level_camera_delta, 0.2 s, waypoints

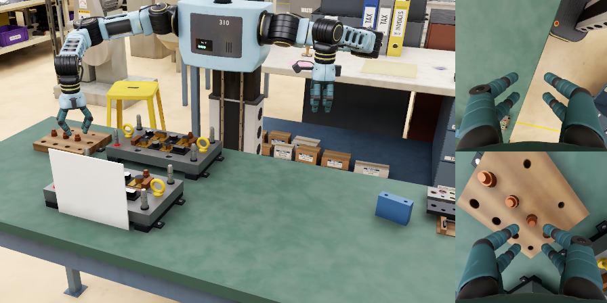R -500 640 1461, 0 100 0, 92 0 40, 36, tips 19 -26 132, 19 26 131, -19 25 131, -19 -25 131. L 284 498 1336, 1 100 0, 7 0 100, 38, tips 19 27 131, 19 -27 131, -19 -27 131, -19 28 131. Base. Camera 717, 1 44 90, 100 -1 0

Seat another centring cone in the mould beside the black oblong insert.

R501503500500499500501t500500500i500500500m500500500r500501500 L501500500500501500501i500500500m500500500r500501500 B499499500
